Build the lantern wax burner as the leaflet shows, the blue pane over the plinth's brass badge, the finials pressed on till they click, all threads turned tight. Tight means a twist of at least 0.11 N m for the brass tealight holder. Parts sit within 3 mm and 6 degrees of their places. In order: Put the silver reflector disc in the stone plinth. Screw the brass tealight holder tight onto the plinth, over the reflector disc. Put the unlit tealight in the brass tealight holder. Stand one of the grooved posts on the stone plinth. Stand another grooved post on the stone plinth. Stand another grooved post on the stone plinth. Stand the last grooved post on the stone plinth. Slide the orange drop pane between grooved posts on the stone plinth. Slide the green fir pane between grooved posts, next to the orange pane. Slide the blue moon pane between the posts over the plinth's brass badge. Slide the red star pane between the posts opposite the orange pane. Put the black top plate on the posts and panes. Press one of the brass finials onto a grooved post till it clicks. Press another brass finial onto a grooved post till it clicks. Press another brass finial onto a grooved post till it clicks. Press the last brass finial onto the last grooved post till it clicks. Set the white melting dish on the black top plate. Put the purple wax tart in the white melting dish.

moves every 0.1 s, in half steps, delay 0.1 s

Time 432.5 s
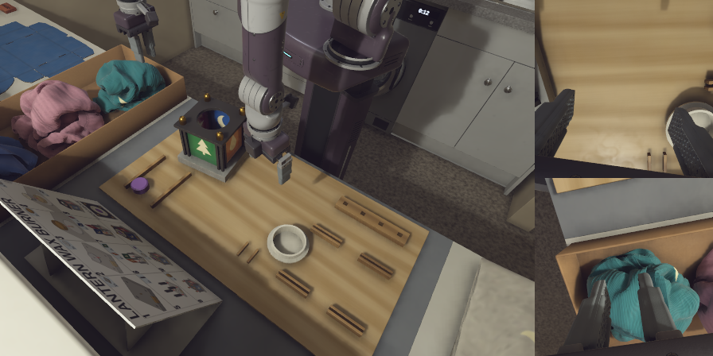C552 R427634459500600500440500420029e454513470 L513648372511599512564502423094e513522371

L537550392488476510500
L534550393488480509500
L529548402489484507500
L524544417492488505500
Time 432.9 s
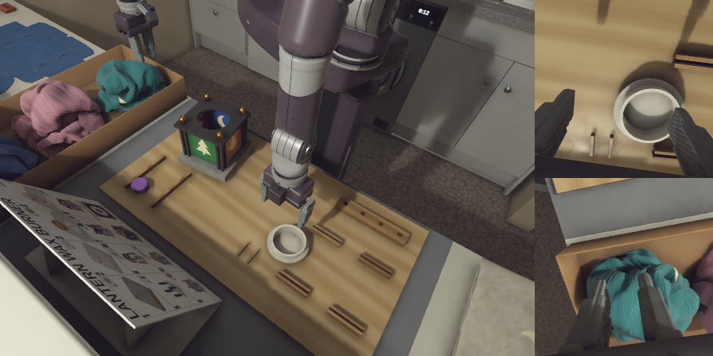C552 R428634459500600500440500420029e454513470 L523661347502600504577501436094e523533352

L515530446494492504500
L506516472
L500504489
L499500497497500501500
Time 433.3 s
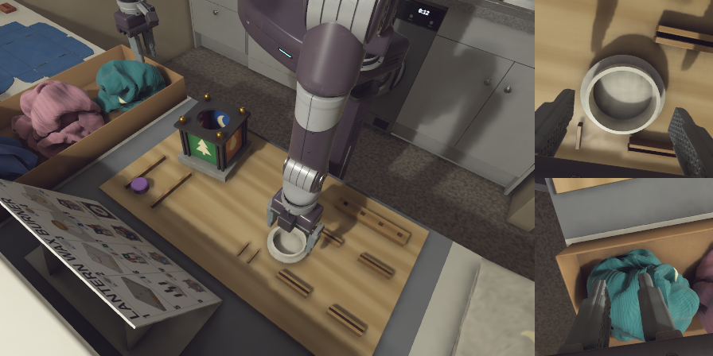C552 R428634459500600500440500420029e454513470 L526667337500600501580500440094e529540344

hold
L500498500
hold
hold
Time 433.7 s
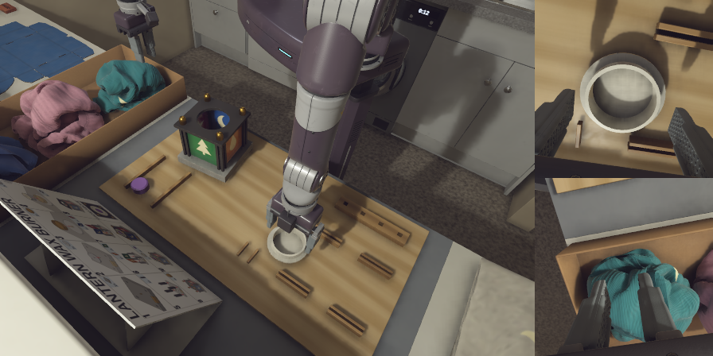C552 R428634459500600500440500420029e454513470 L526667337500600500580500440094e529540344

L499508502
Re498500499 L499520502e500524506
Re496500499 L501528503e502530507
Re496500499 L501526503e501530504
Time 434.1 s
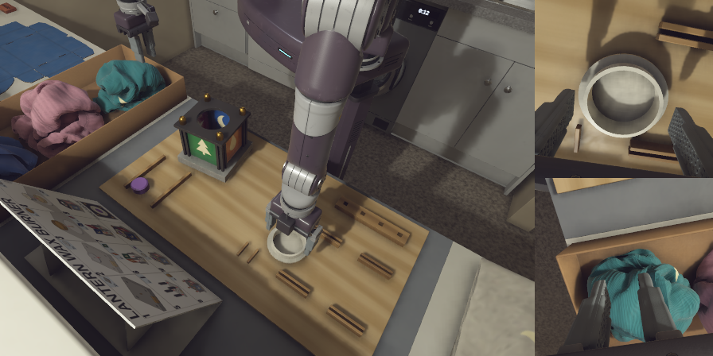C552 R428634459500600500440500420029e454513470 L525670337500600500580500440094e529543344

L501520503
L502512501
L500506500
L500502500500500500482
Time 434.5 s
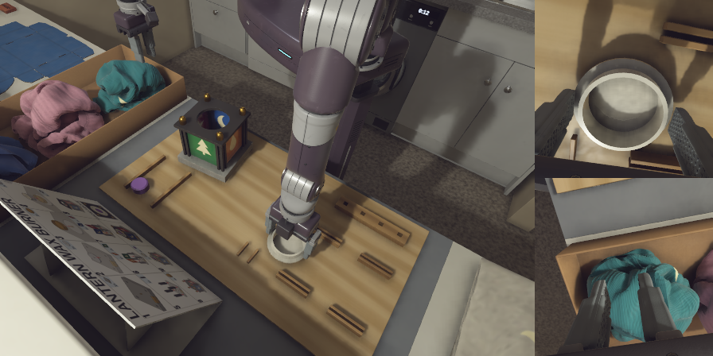C552 R428634459500600500440500420029e454512470 L525674337500600500580500440094e529548344

hold
hold
hold
L501498503
L501492503500500500494
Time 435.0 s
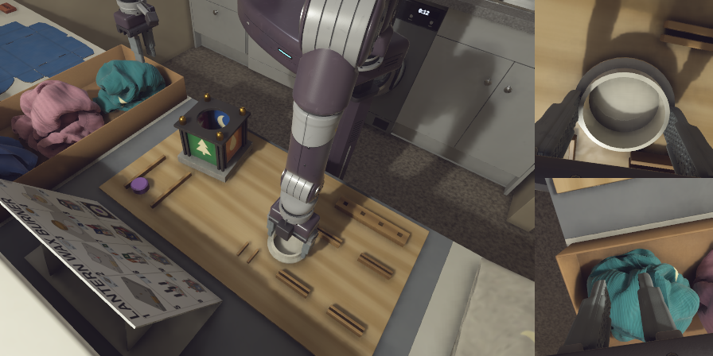C552 R428634459500600500440500420029e454512470 L525674337500600500580500440082e529548344

L501484503
L497474509
L489464519
L476446544500498500500
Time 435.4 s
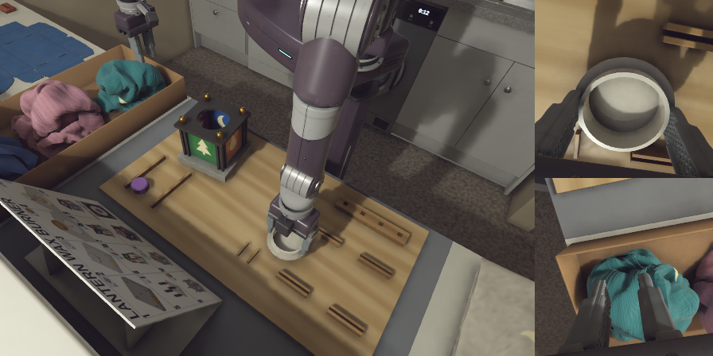C552 R428634459500600500440500420029e454512470 L525671338500600500580500440082e529545345

L459428566500496500500
L451422582500496500500
L451424589500496500500
L451428589501496498500
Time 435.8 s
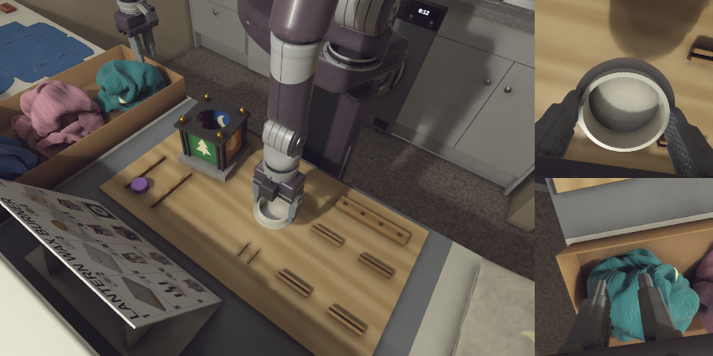C552 R428634459500600500440500420029e454512470 L515656352500600499582500442082e522531357

Re498500499 L450430586503494499500e471436592
L449432588501494498500e482442598
Re503502499 L444432590500494500500e491444601
L441436592500494500500e494448593
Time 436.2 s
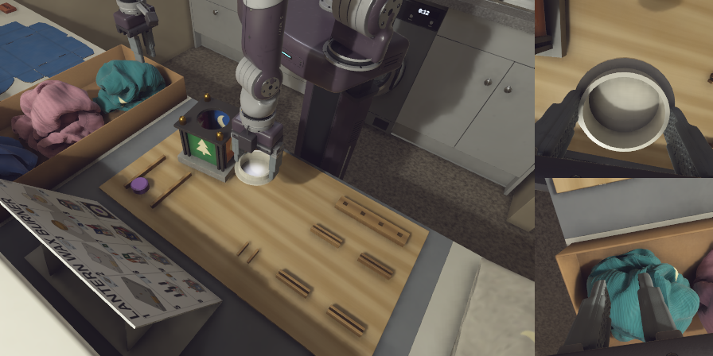C552 R427634459500600500440500420029e454512470 L503641371500600499584499446082e515517377

L443442594502494501500e499458585
L438446595502496501500e502468577
L438454597504496501500
L442468590504496501500
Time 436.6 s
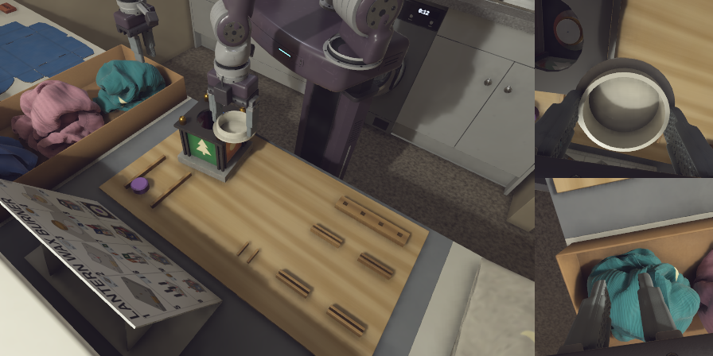C552 R427634459500600500440500420029e454512470 L490629391500600498586499449082e515507396

L449484582502496501500
L459500566
L469514550502498501500
L480528533
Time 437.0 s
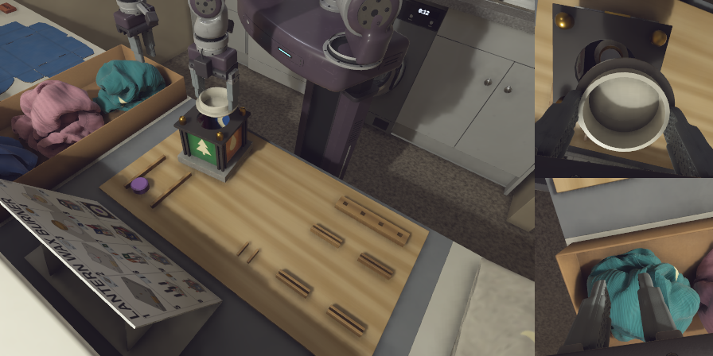C552 R427634459500600500440500420029e454512470 L480627407500600499587499451082e512507408

L486540522502498501500
L493540514
L497534508
L501520503
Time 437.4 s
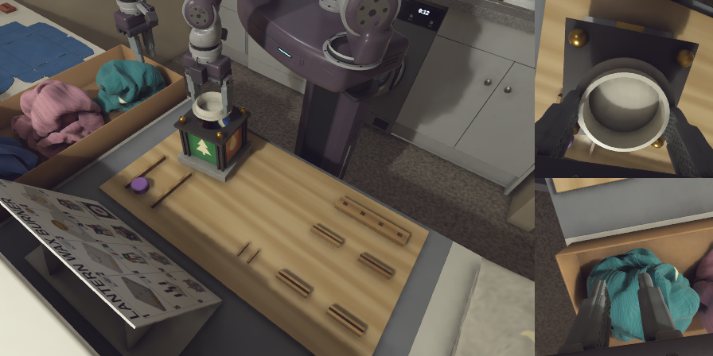C552 R427634459500600500440500420029e454512470 L477635411500600500588499452082e505513411

hold
hold
L503498499
L501502498
L501506498
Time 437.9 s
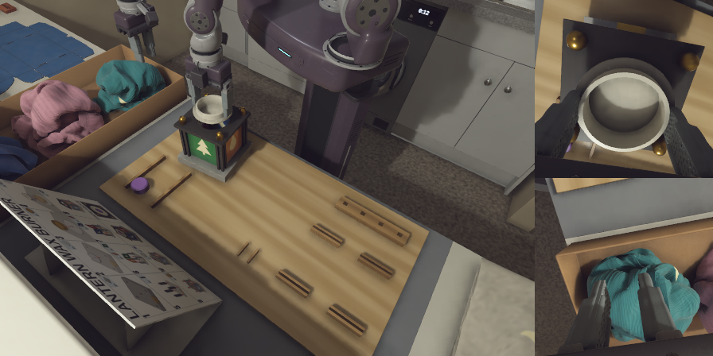C552 R427634459500600500440500420029e454512470 L477637412500600500588500452082e504515411

L501508498
L503508499
L503508499
L502508501
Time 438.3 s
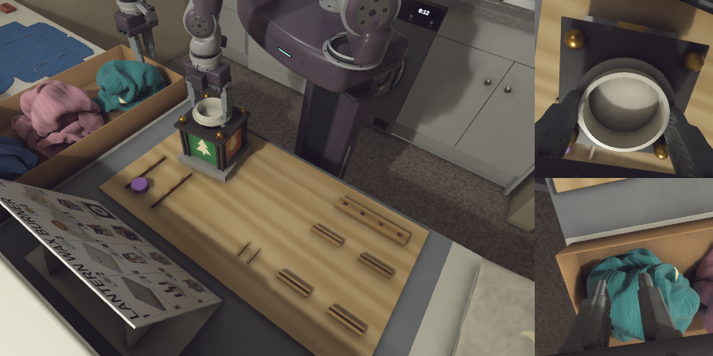C552 R427634459500600500440500420029e454512470 L476638411500600500588500452082e502517411

L502508501
L503508499
L503510499
L503508499
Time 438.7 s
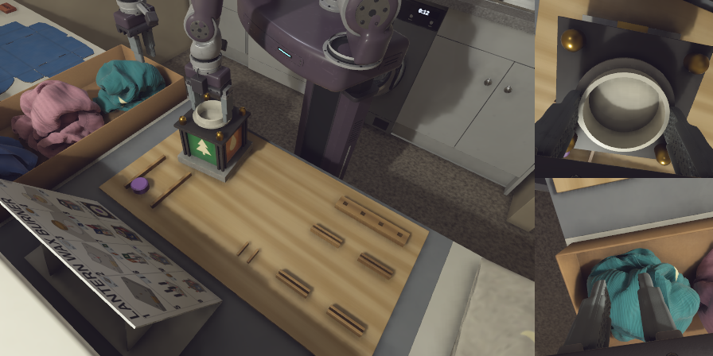C552 R427634459500600500440500420029e454512470 L476641411500600500588500452082e501518411

L504506501
L504506501
hold
L503498499
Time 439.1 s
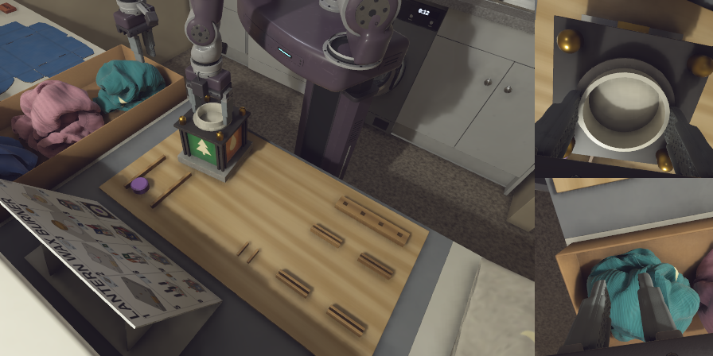C552 R427634459500600500440500420029e454512470 L476643411500600500588500452082e500520411

hold
hold
hold
hold
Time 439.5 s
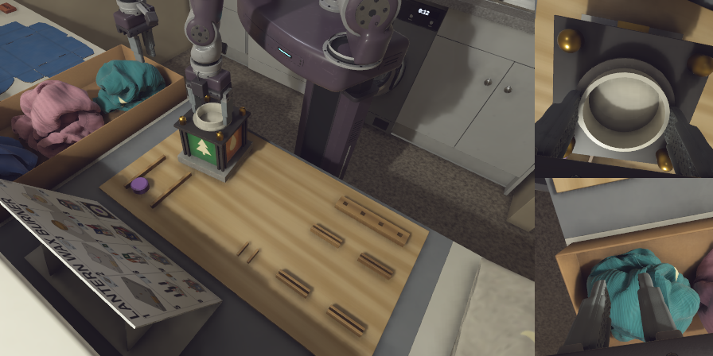C552 R427634459500600500440500420029e454512470 L476642411500600500588500452082e500520411

hold
L504498499500500500512
hold
hold
hold
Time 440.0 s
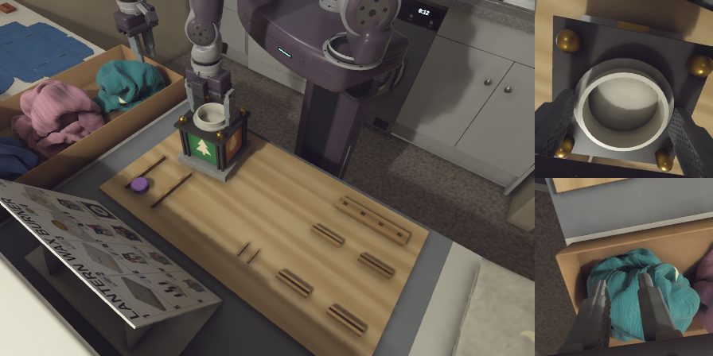C552 R427634459500600500440500420029e454512470 L477642411500600500588500452094e500520411

L502492501
L502472501
L495460496500502500500
L482468485500510500500
L463484474500524500500
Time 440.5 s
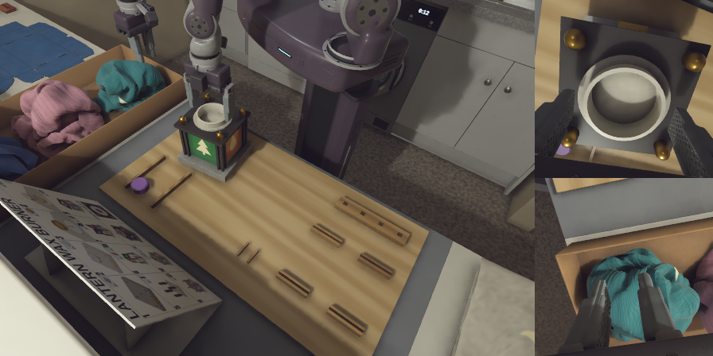C552 R427634459500600500440500420029e454512470 L476638411500600500588500452094e503516410

L440500459500544500500
L427510450500556500500
L427516450500562500500
L434520453500564500466
